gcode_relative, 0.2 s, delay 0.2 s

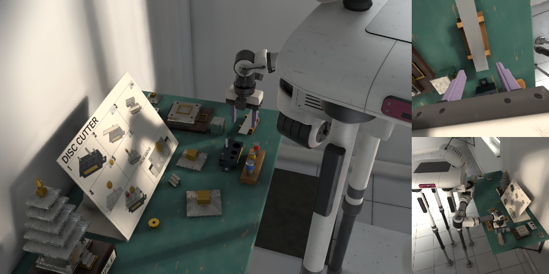R 536 -246 60, 0 -1 -100, -98 -17 0, 60. Base. Camera -54 838 1021, 44 -63 -64, -84 -55 -3

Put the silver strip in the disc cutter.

G91 G1 X-1.6 Y6.2 Z-14.8 A0.0 B0.0 C0.0 S44.0
